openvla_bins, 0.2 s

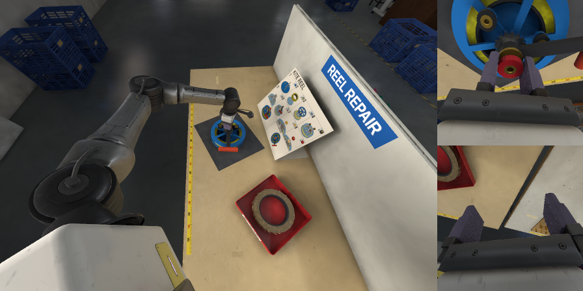R 398 352 235, 0 49 87, 61 69 -39, 94. L 54 -114 779, 0 49 87, -36 81 -46, 34. Head 52 60. Camera 740, 0 -49 -87

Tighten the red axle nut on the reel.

128 128 128 128 128 128 255 128 128 128 128 128 128 1 128 128
